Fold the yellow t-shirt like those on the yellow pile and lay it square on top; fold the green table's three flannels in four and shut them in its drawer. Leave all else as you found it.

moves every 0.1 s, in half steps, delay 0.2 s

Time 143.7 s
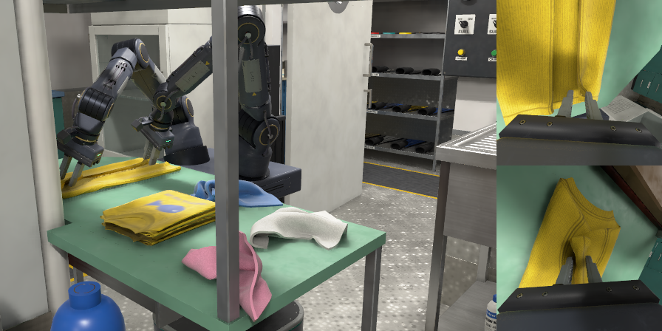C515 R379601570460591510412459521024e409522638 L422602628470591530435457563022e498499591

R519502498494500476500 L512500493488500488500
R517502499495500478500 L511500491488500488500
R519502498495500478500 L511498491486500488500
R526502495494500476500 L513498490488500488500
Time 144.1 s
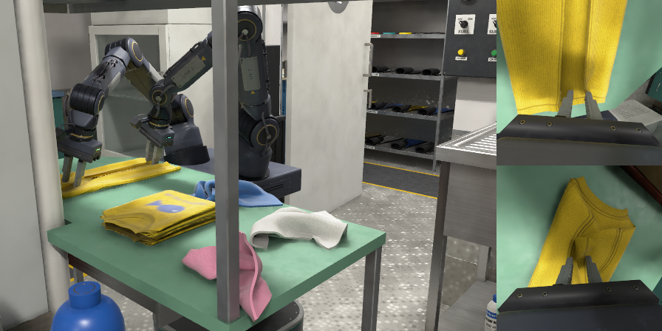C515 R382601569476597506406475523024e404522640 L425602626479595522431469566022e496498594

R533502495492500477500 L513494490488500488500
R540498492493500479500 L515486489489500490500
R546492491495500478500 L518480490489500490500
R541482493498502486500 L518476492492500491500
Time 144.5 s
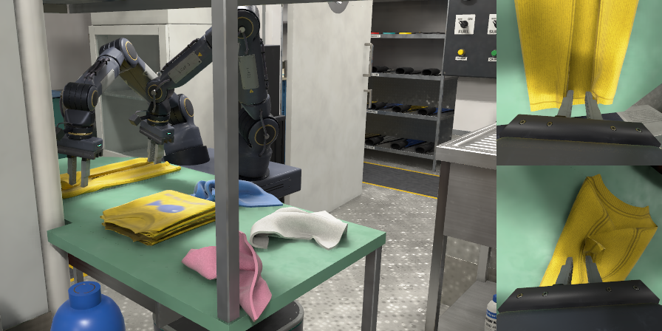C515 R388602567491600502403491524024e401522641 L427601624486598514429480568022e495497596

R531470495499504494500 L515472496493500494500
R524464496498504496500 L514472496496500495500
R517464499 L514476498496500495500
R513470499500502500500 L513480499
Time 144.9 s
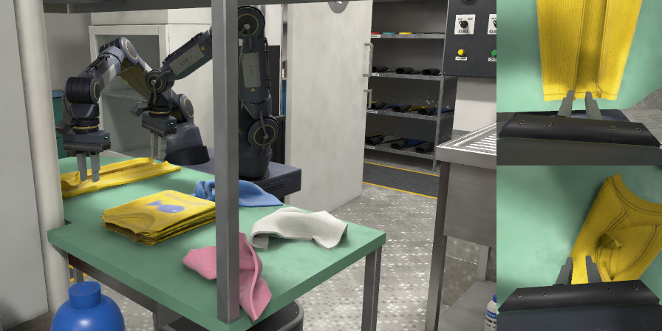C515 R396597565500600500403500526024e401522642 L431596622492599508428488569022e499496599

R511476500 L509484501499500498500
R504488500500502500500
R501496502 L500496500
hold
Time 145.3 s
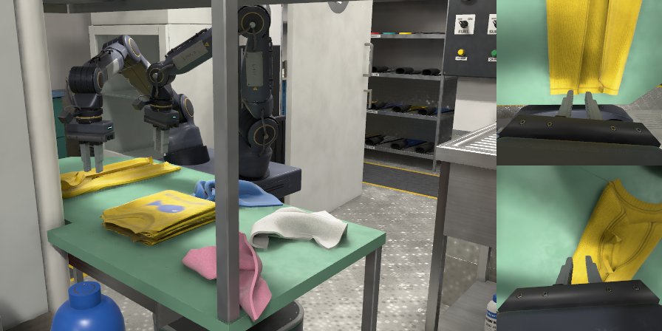C515 R399591565500600500404500527024e403520642 L433592621494600507428491569022e503495600

hold
R497498503500496500500 L501500502498504501500
R495498504500492500500 L503500501498510501500
R493500503498488501500 L504500500500514500500
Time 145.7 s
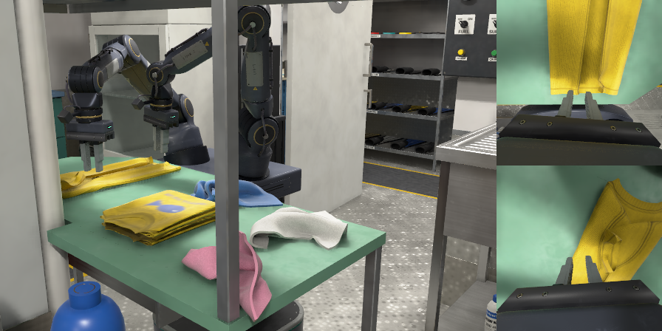C515 R399591565500600500404500527024e403520642 L433591621494600507428491569022e503495600

R491500504498484501503 L506498498499516498503
R488500507500480500500 L505498496497518499500
R486500508500478500500 L504500498498520501500
R483500507500476500500 L506500498498524501500
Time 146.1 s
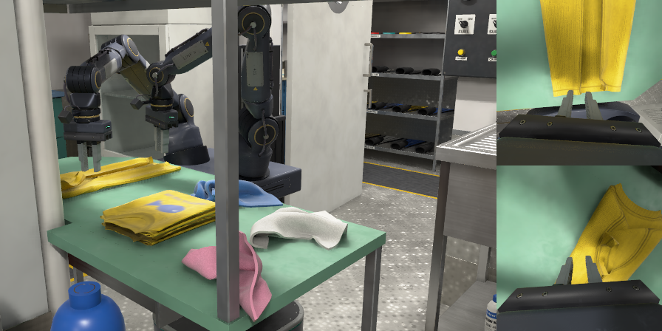C515 R396592566500600500401500515024e401520643 L434592620495600506438492578022e503495600

R482498508500472500505 L507498495498528501500
R482498510500470500500 L508498494498530501500
R482500510500468500500 L508500494497532499503
R480500509500468500500 L508500494497532499500
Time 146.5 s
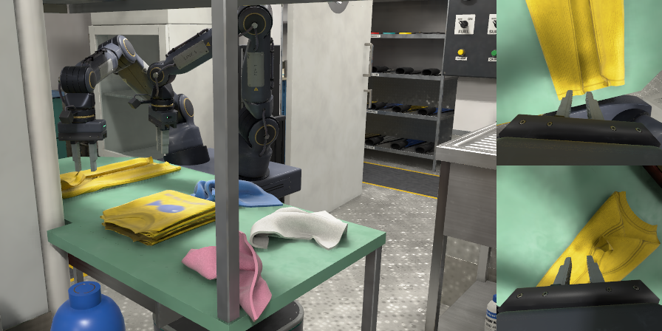C515 R392592567501600500400501494029e398520644 L435591619496600506455492589025e504495599

R478500509500468500500 L508500494498532501500
R480500509500468500500 L508498494498532501500
R480500509498468501503 L507498495497532499503
R480500509498468501500 L507500495497532499500
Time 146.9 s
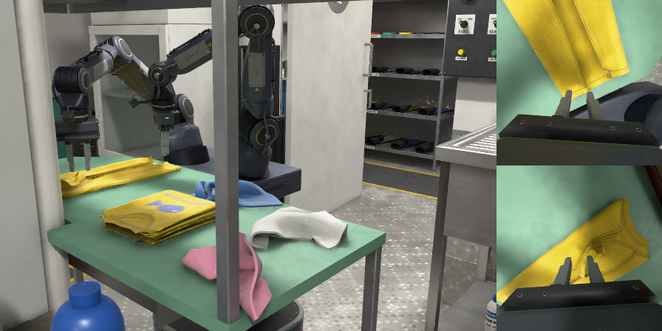C515 R388592569501600500404501473029e396521646 L436592617497600506475494597028e505495599

R481500511500468500505e479508507 L508500494498532501500
R482500510501468502500 L508500494498532501500
R480500509500468500500 L508498494496532502503
R480500509500468500500 L508498494496532500500
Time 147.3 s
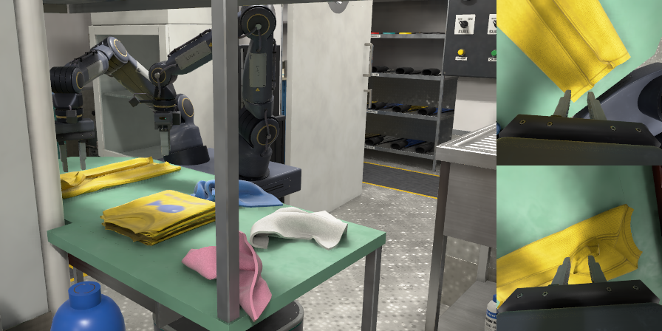C515 R384592570501600500413500450034e392522647 L438592616498600505499495600031e506496598

R478500509500468500500 L508498494497532499500
R480500509500468500500 L506500493498532501500
R480502509500468500503 L508500492498532501500
R478506509498468501500 L508498494497532499500
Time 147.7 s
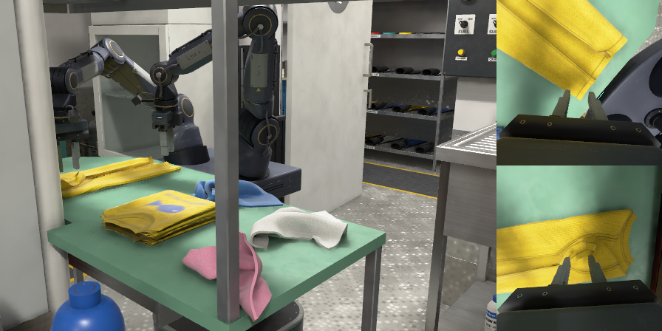C515 R379593572501600500430500428034e388523649 L439592614499600503527497596034e508496598

R476510510498470501500 L507498495497532499504
R474512511500470500500 L507500495498530501500
R475512508500470500500 L508500494498528501505
R477510508500474500500 L507498495498524501500
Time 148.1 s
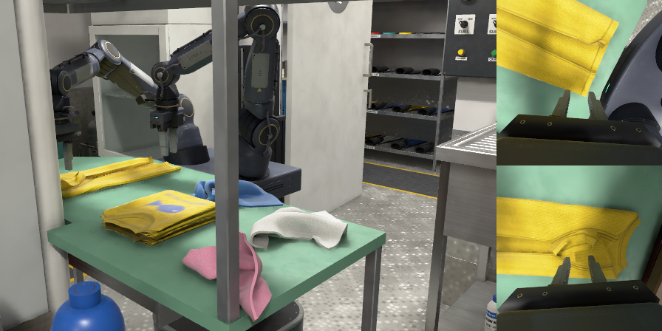C515 R374595574500600500447500415036e386524651 L441592612500600502547499588034e508496597

R482510508500478500500 L506498498498522501500
R485516506500484500500 L506500498497520499500
R493520503500488500500 L506500498497516499500
R496522502 L504500498500514500500
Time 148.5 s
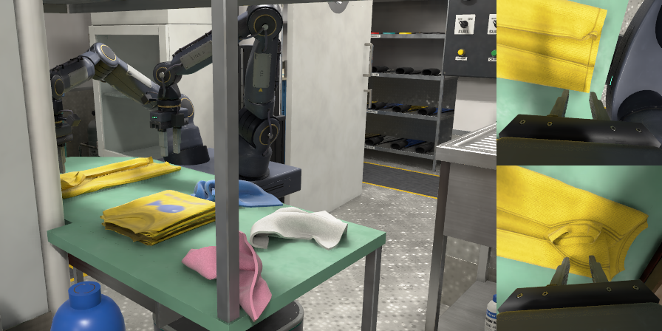C515 R369597575501600500464500407037e383526651 L442592611499600501563500578039e510496598

R501520502 L504498498500510500500
R501512502
hold
hold
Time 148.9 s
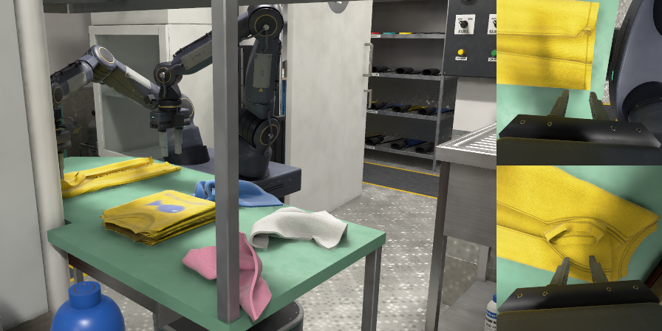C515 R368602575501600500468500405037e381528651 L443592610500600500569500572039e510496597

hold
R506498499
R512500497
R519502494
R525502492
